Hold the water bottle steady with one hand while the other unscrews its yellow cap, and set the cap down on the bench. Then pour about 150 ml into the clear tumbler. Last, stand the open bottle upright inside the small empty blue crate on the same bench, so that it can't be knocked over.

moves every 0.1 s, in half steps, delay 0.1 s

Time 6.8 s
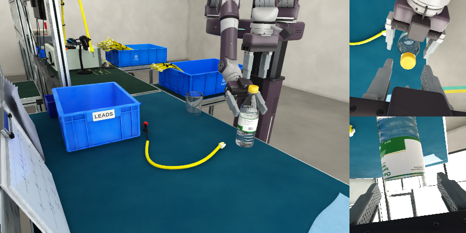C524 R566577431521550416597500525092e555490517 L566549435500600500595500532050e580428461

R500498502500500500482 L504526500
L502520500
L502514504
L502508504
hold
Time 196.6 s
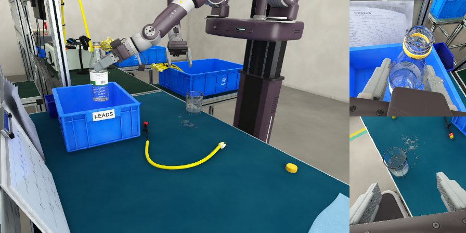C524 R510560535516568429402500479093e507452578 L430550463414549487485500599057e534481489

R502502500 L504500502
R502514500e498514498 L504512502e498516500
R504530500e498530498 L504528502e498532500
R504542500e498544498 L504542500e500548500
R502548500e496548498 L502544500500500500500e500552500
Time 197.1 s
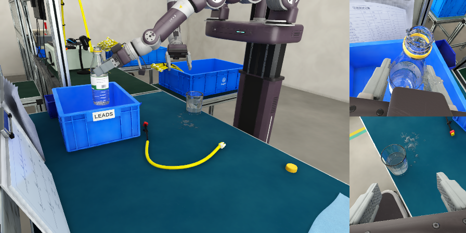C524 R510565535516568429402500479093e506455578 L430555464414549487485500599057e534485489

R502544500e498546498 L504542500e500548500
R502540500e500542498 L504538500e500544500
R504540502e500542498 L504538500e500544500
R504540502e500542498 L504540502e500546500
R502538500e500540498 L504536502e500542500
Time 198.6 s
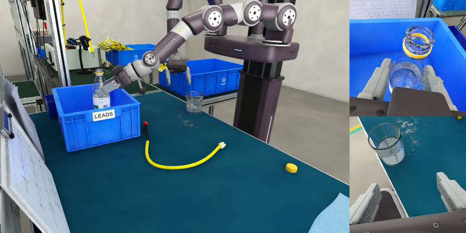C524 R509583535516568429402500479093e507475578 L430574464414550487485500599057e534505489

L504508500
L502506500
L504508502
L504508502
L504496500
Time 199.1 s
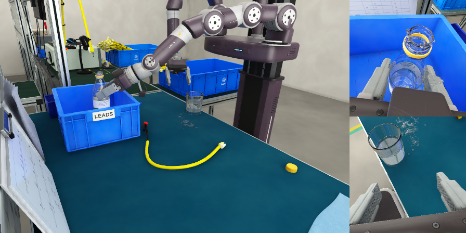C524 R509583535516568429402500479093e507475578 L430577464414550487485500599057e534508489

L504496500
hold
hold
hold
hold
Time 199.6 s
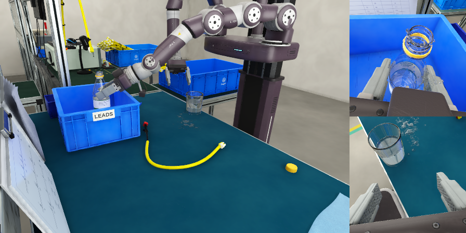C524 R509583535516568429402500479093e507475578 L430577464414550487485500599057e534508489

hold
L502498502500500500537
hold
hold
hold
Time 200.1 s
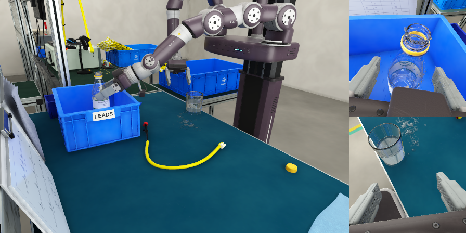C524 R509583535516568429402500479093e507475578 L429576464414550487485500599094e534508489

L504498500
hold
L510492502
L526480505
L544466507
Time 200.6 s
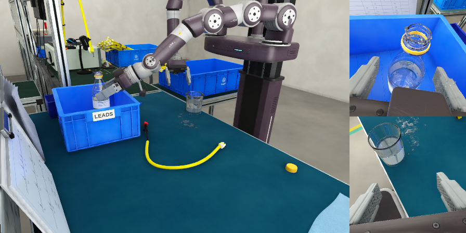C524 R509583535516568429402500479093e507475578 L431576464414550487485500599094e534507489

L560450510
L568436512
L568430512
L566432512
L556440511
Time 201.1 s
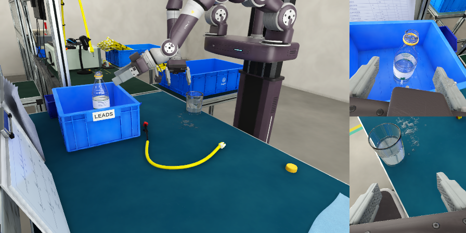C524 R509583535516568429402500479093e507475578 L447560466414549486484501599094e539480489

L546448507
L534462505502500500500
L522474503
L510488502
L504496502
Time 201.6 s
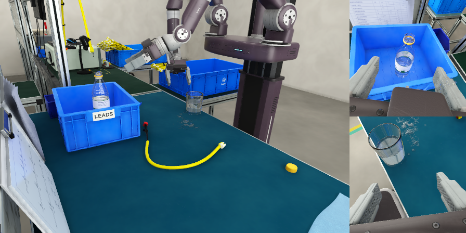C524 R509583535516568429402500479093e507475578 L457549468414549486484500599094e546465490

hold
hold
hold
hold
hold
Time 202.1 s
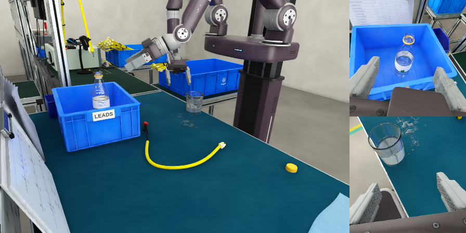C524 R509583535516568429402500479093e507475578 L457549468414550487484500599094e547465490

L500498500
hold
hold
hold
hold
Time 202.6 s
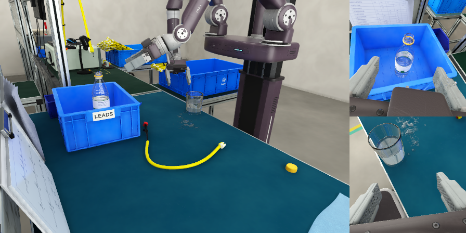C524 R509583535516568429402500479093e507475578 L457549468414550487484500599094e546465490

hold
hold
hold
hold
hold
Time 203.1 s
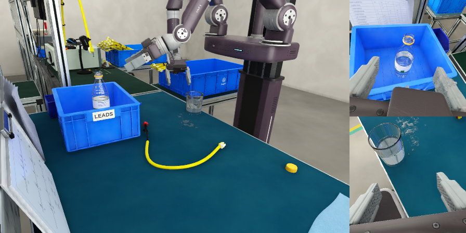C524 R509583535516568429402500479093e507475578 L457549468414550487484500599094e546465490

hold
hold
hold
hold
hold
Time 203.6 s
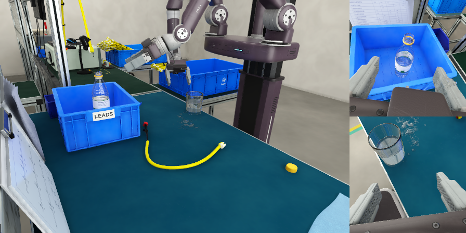C524 R509583535516568429402500479093e507475578 L457549468414550487484500599094e546465490

hold
hold
hold
hold
hold
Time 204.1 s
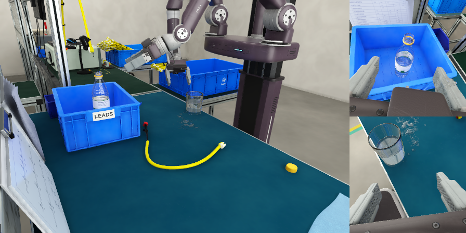C524 R509583535516568429402500479093e507475578 L457549468414550487484500599094e546465490

done
